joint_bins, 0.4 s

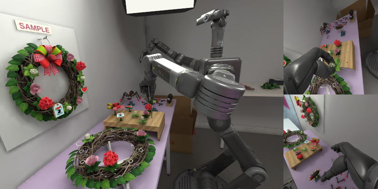R joints 106 53 -66 67 -66 91 -171, 500 -291 377, -21 43 -88, 90 43 0, 96, tips 15 -12 123, 21 106 124, 4 106 125, -13 107 122, -28 104 102. L joints 84 80 -65 126 106 -69 -9, 344 244 184, 0 -1 -100, -55 84 -1, 13, tips 15 -32 125, 24 -59 126, 6 -60 125, -10 -42 58, -21 -41 52. Torso joints 362. Base. Camera 170 911 404, 31 -91 -27, -95 -30 -7

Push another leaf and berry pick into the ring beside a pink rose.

128 128 128 128 128 128 128 255 128 128 128 128 128 128 128 128 128 128 128 128 128 128 128 125 166 138 104 139 118 112 0 128 128 128 128 128 128 128 128 128 128 128 128 128 128 128 128 128 128 128
